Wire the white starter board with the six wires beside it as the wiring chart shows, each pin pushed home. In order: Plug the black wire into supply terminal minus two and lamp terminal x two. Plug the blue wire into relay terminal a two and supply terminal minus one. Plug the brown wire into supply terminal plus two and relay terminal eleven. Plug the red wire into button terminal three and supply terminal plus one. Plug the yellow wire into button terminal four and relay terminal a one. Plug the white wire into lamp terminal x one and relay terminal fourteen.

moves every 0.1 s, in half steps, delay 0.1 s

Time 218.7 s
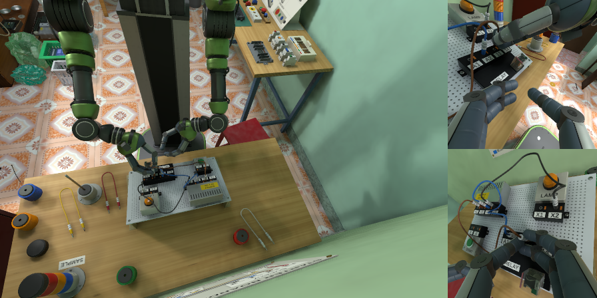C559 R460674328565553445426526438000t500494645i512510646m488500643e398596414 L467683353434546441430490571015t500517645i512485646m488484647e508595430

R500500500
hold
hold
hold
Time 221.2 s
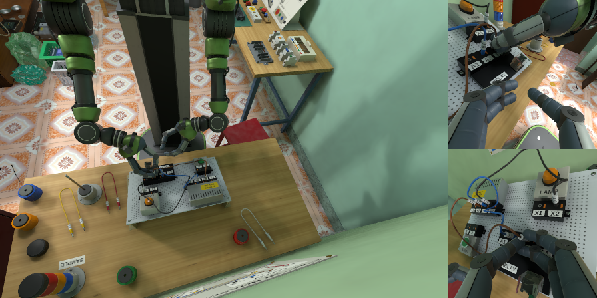C559 R460677327565553445426526438000t500495644i512509645m488498642e399596411 L467683353434546441430490571015t500517645i512485646m488484647e508595430

R503510494
hold
R502512492
R504514491
Rt500529479i500476488m500485491
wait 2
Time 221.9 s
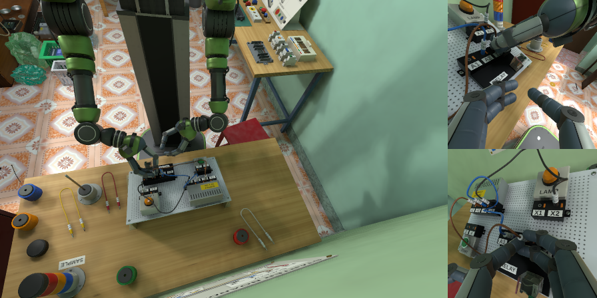C559 R461677327565553445426526438000t500495644i512509645m488498642e399596410 L467683354434546440430490571015t500517645i512485646m488484647e508595430

hold
R500504496t500522487i500481492m500489494 L511490498500498500500
R499498498t500508496i500493498m500496498 L525478499498496501500
R499498498t500499500i500501500m500501500 L543454491497494502500
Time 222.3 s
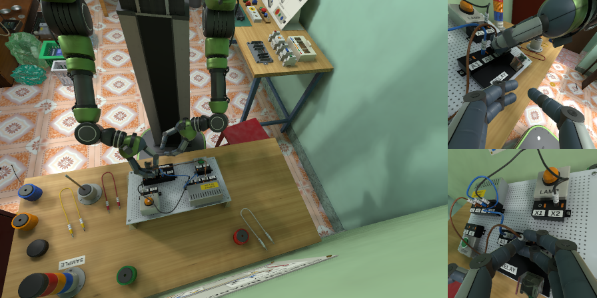C559 R461677327565553445426525438000t500496643i512510645m488498642e399596410 L467683354434546440430490570015t500517645i512485646m488484647e507595431

R497498499t500498500i500502500m500502500 L559434477494494501500
R490494506t500498500i500503500m500503500 L562416455492494502500
R478484518t500497500i500504500m500504500 L558408433492496502500
R457466534498498501500t500493500i500507500m500511502 L548406416492496502500
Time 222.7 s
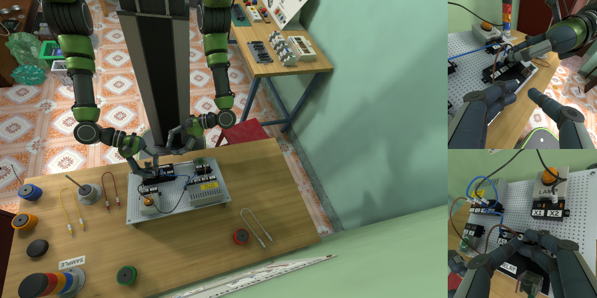C559 R460677327564554445426526438000t500492644i512512646m488500642e399596412 L476674350436543437427491568015t500517645i512485646m488484647e503594434

R443450549496496505500t500493501i500505500m500513503 L541406404489496502500
R440442551488492512500t500494501i500501500m500511503 L535410401488494500500
R448442549483486522500t500496501i500499501m500507502 L534410399487494501500
R460458539478482529500m500504502 L534414408488494500500
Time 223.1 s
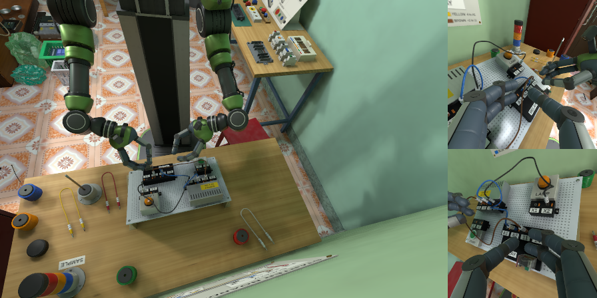C559 R452670333564554445426522436012t500486645i512518646m488511645e399595423 L483658335437540434426494567015t500517645i512485646m488484647e504595430

R474478534476480535500 L537416416490494499500
R482502529476480535500 L532426432493494500500
R488516530475480536500m500501500 L527438447493496500500
R488522530475478536500 L521454465
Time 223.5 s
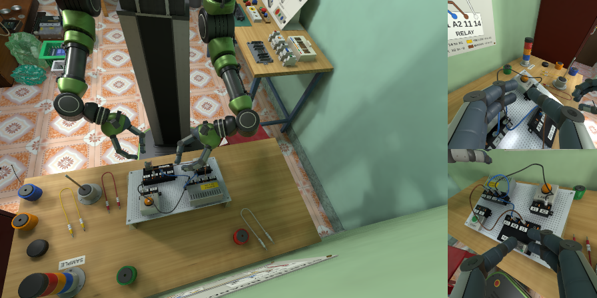C559 R447665339560558445432501427015t500484645i512516647m488515647e399592433 L489645320439536429424498565015t500517645i512485646m488484647e507596424

R486520531475478536500 L515466478
R483516531477478536500
R480512530477478536500 L502490496
R481510527478480534500
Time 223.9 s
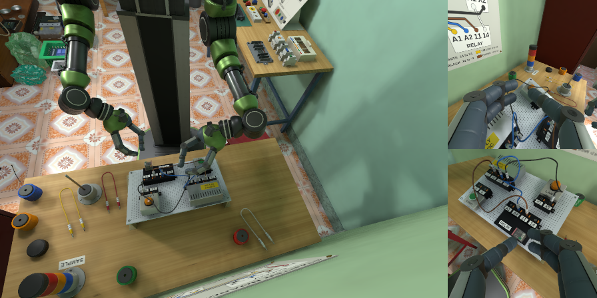C559 R444669344554562443444477421016t500483645i512516647m488516646e397590438 L491638315440535428423500564015t500517645i512485646m488484647e508596421

R480510525479480531500
R484510523483482526500
R486510520487486521500
R492508514490490515500
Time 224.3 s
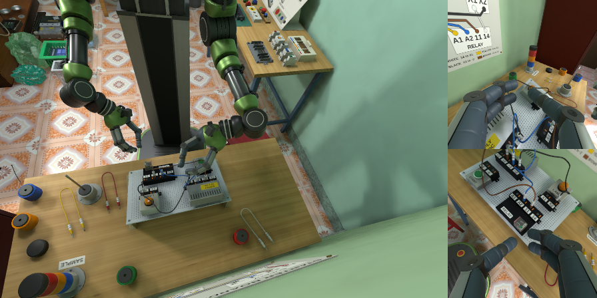C559 R441671348549565442459459419016t500483645i512516647m488516646e394588442 L491638315440535428423500564015t500517645i512485646m488484647e508596421

R493506508493494511500
hold
hold
hold
